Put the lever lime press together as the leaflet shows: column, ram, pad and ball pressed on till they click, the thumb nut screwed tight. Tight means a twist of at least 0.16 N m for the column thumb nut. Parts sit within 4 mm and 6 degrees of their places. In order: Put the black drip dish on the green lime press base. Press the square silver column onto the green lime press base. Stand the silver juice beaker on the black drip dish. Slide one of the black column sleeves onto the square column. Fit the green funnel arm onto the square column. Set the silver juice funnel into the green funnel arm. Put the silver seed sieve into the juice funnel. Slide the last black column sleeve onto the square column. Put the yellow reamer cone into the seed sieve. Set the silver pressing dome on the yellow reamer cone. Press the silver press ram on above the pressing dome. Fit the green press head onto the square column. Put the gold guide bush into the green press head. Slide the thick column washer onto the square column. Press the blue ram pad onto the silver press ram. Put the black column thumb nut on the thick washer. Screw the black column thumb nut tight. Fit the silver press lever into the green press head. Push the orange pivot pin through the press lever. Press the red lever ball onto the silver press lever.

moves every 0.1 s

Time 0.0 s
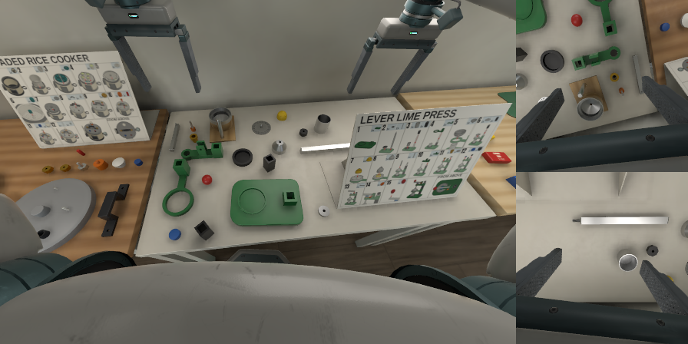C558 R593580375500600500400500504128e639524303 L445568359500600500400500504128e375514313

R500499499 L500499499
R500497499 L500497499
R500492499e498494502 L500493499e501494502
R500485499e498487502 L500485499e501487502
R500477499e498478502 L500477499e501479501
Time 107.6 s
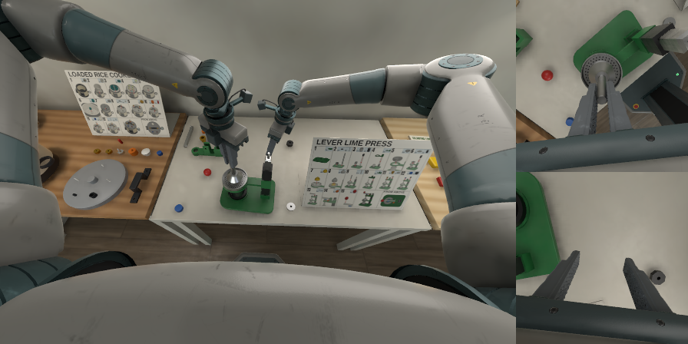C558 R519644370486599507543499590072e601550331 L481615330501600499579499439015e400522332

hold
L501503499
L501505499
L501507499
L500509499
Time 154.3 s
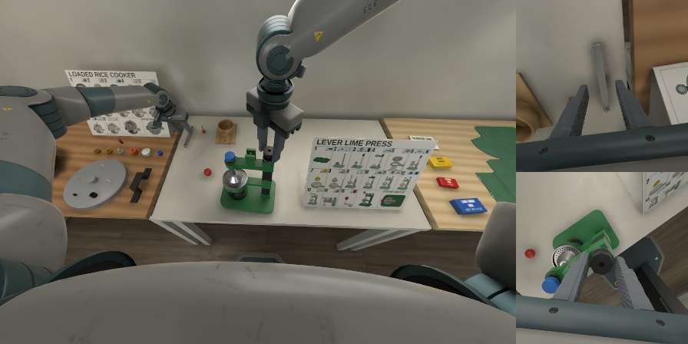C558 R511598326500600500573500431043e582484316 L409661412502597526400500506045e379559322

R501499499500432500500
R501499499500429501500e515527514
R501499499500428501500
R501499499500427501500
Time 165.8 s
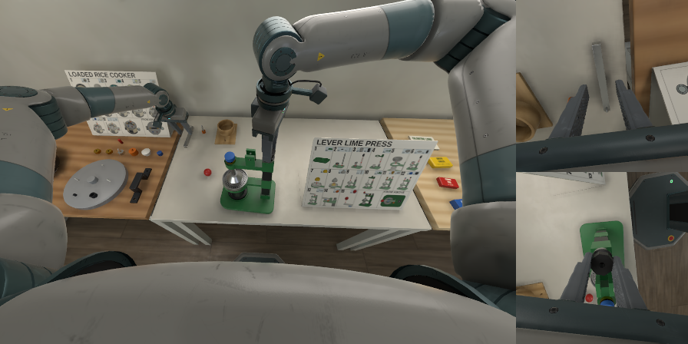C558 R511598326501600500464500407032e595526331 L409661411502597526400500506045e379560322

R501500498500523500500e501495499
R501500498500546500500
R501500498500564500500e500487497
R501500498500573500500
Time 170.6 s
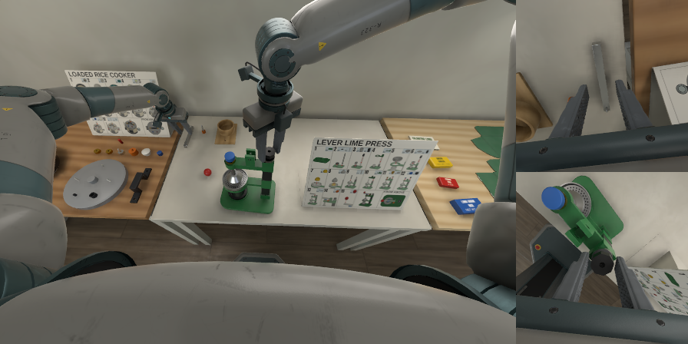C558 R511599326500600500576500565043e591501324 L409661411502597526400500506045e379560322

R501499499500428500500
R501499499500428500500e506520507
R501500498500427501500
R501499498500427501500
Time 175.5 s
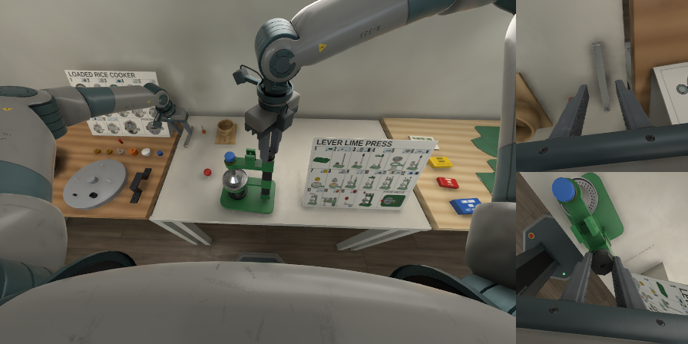C558 R511598326500600500577500564032e591502324 L409661411502597526400500506045e379559322

R501500498500577500500e490478492
R501500499500578500500
R501500498500578500500
R501500499500578500500e486475489
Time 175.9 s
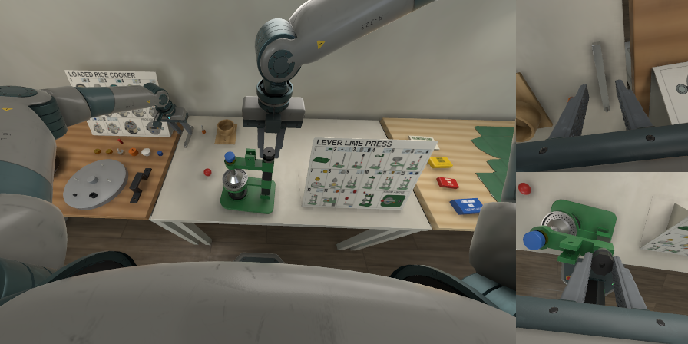C558 R511599326500600500600500496032e588495322 L409661411502597526400500506045e379559322

R501500498500578500500
R501500499500574500500
R501500499500554500500
R501500499500532500500
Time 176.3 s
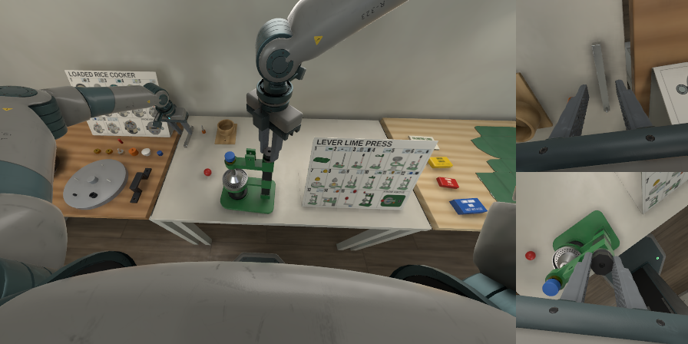C558 R511599326500600500565500424032e583487318 L409661411502597526400500506045e379560322

hold
hold
hold
hold
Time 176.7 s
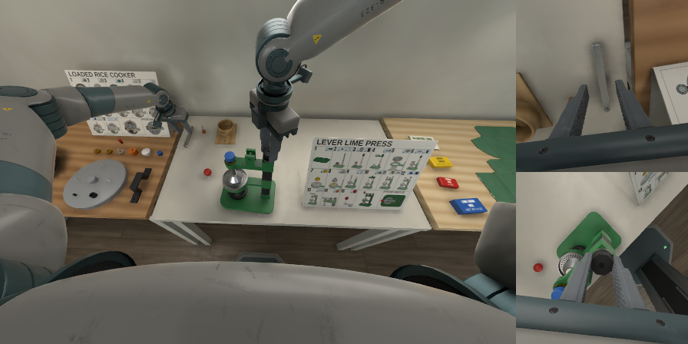C558 R511599326500600500550500413032e582485317 L409661412502597526400500506045e379559322

R501500498500499500511
hold
hold
hold
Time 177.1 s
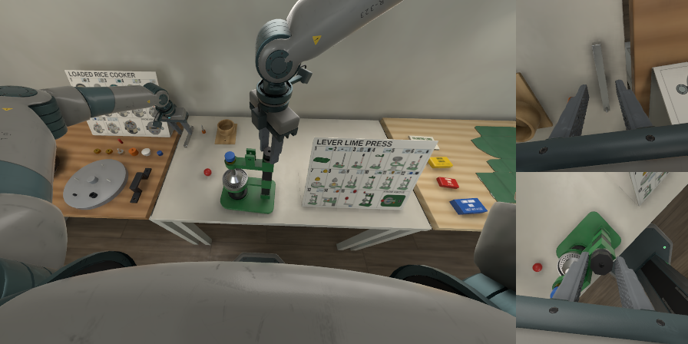C558 R511599326501600500550500413043e582485317 L409661412502597526400500506045e379559322

R501498499500496500500
R501499499500478501500
R501499499500457501500
R501499499500440501500
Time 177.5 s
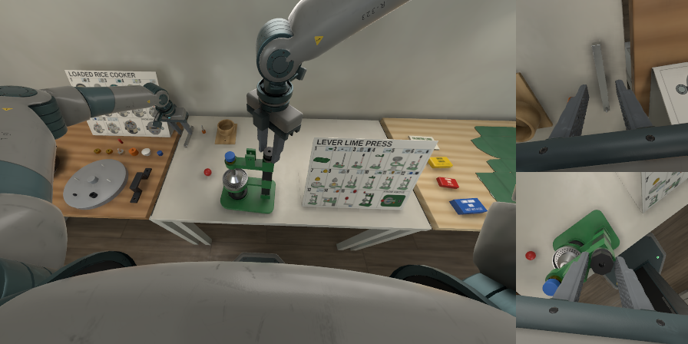C558 R511599326500600500565500424043e584488318 L409661412502597526400500506045e379559322

R501500499500432500500e513525513
R501499499501429500500
R501499499501428500500
R501499499500427500500
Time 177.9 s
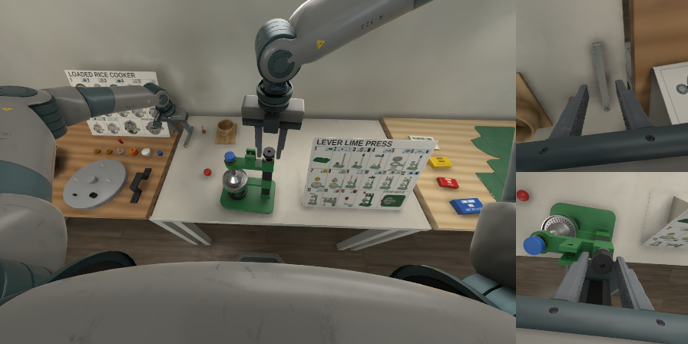C558 R511599326500600500600500498043e588495322 L409661411502597526400500506045e379559322

R501499499500428500500e511524510
R501500499500428500500
R501500499500428501500
R501500498500427500500e508524509
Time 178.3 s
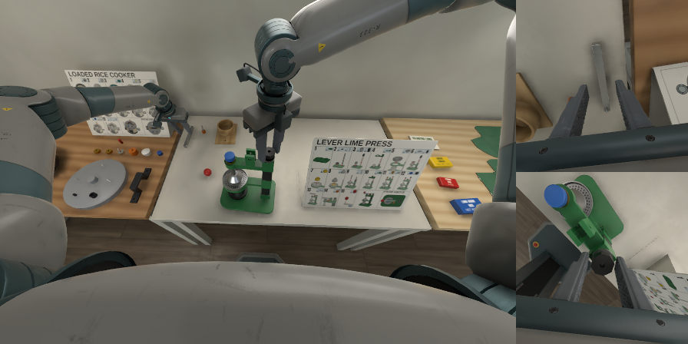C558 R511599326500600500572500569043e591502325 L409661411502597526400500506045e379559322

R501499499500427500500
R501499498500427500500e505520507
R501499499500427500500
R501500499500428500500
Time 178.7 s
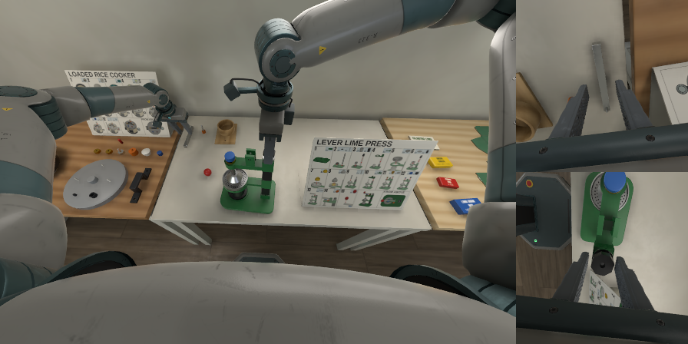C558 R511599326500600500502500600043e593509327 L409661411502597526400500506045e379559322

R501500499500428500500e504519506
R501500499500428500500
R501499499500427500500
R501499498500427500500e503518505
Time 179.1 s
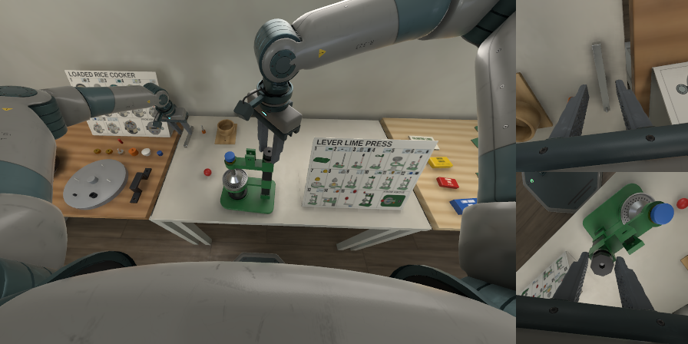C558 R511599326500600500431500572043e594514329 L409661411502597526400500506045e379559322

R501499499500427500500
R501500499500427500500e502516504
R501499499500428500500
R501499499500428500500
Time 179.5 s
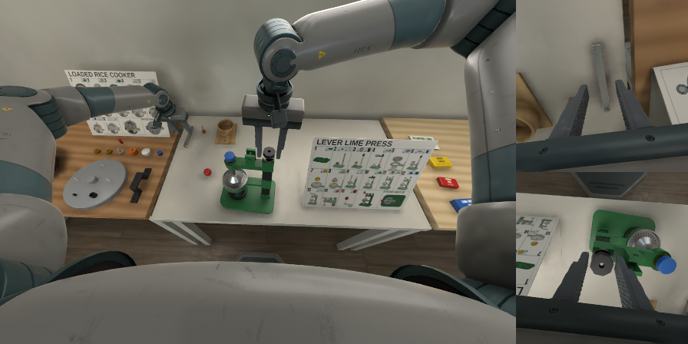C558 R511599326500600500400500502043e595519330 L409661411502597526400500506045e379559322

R501499498500428500500e501516504
R501500499500427500500
R501500499500427500500e500513503
R501500499500427500500
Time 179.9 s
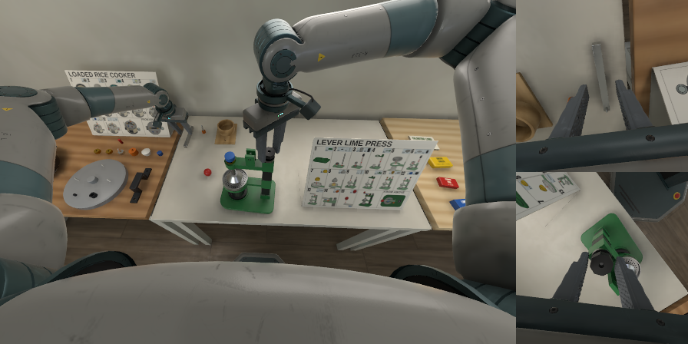C558 R511599326500600500428500431043e595524331 L409661411502597526400500506045e379559322

R501499499500431500500
R501499498500449500500
hold
hold
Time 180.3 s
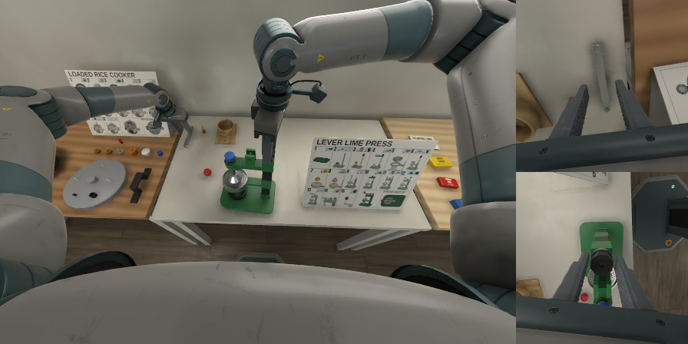C558 R511599326500600500472500404043e595527331 L409661411502597526400500506045e379559322

hold
hold
hold
R501499499500500500460
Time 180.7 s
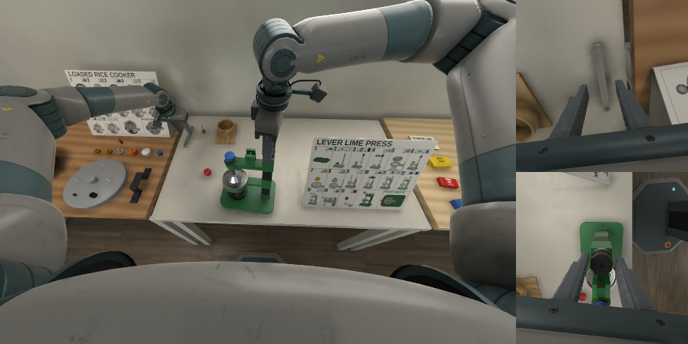C558 R511599326500600500474500403040e595527332 L409661411502597526400500506045e379559322

R501499499500500500460
R501499498500500500468
hold
R501499498500503500500
R501499498500522500500
R501499498500544500500e500491498
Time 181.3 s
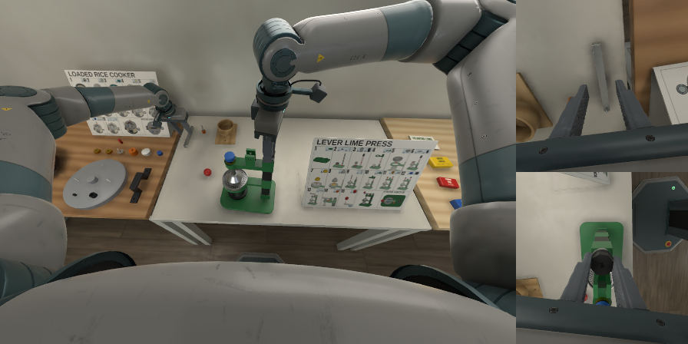C558 R511599326500600500469500405032e595527331 L409661411502597526400500506045e379559322

R501499498500562500500
R501499498500571500500
R501499498500574500500e499487497
R501499498500575500500
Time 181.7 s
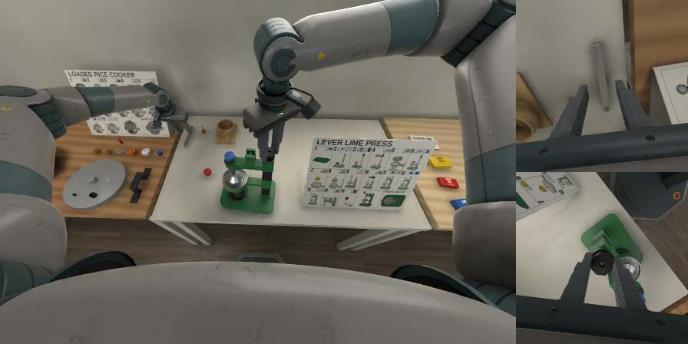C558 R511599326500600500415500447032e595523331 L409661411502597526400500506045e379559322

R501499498500575500500
R501499498500575500500e498486497
R501499498500575500500
R501500498500575500500
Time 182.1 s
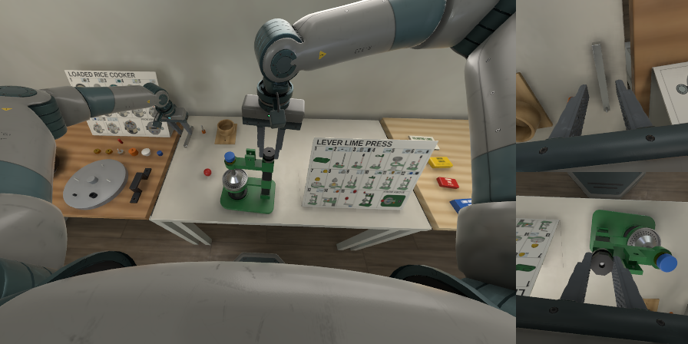C558 R511599326500600500401500515032e595518329 L409661411502597526400500506045e379559322

R501500498500575500500e497485496
R501500498500575500500
R501500498500575500500
R501500498499575500500e496484495
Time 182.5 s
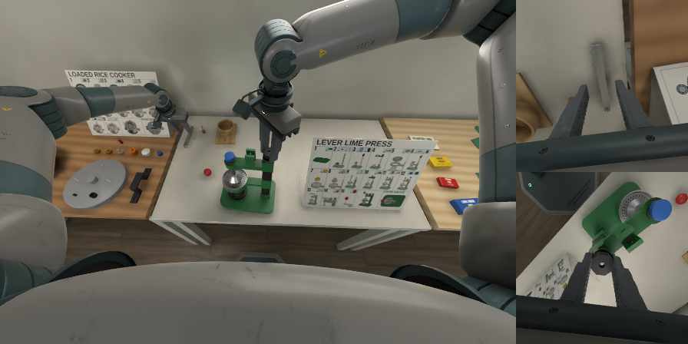C558 R511599326500600500451500587032e594513328 L409661411502597526400500506045e379560322

R501500498499575500500
R501500498499576500500
R501500498499576500500
R501500498499576500500e494482495
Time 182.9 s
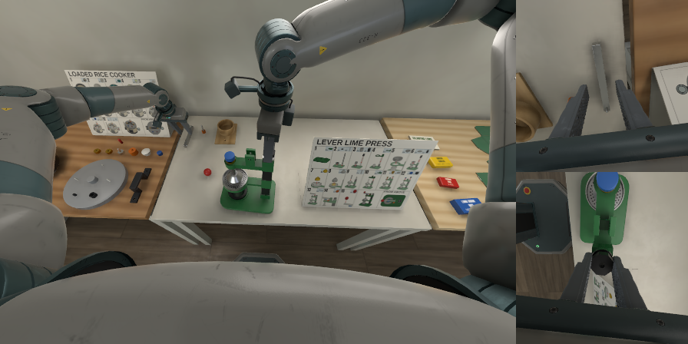C558 R511599326500600500530500595032e593507326 L409661411502597526400500506045e379559322

R501500498499575500500
R501500498500575500500
R501500498500575500500e492481493
R501500498500575500500
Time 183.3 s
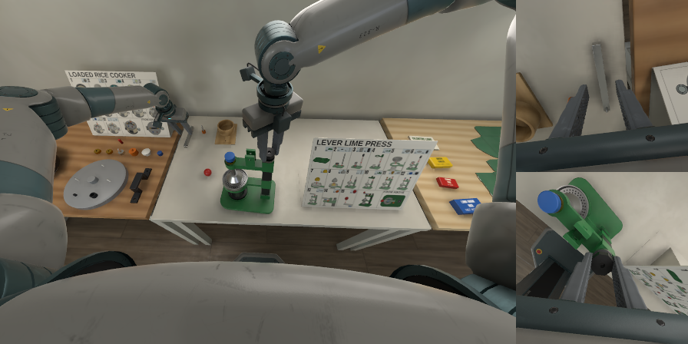C558 R511599326500600501590500544032e590501324 L409661411502597526400500506045e379560322

R501500498500575501500e490479491
R501500498500572501500
R501500498500553501500
hold
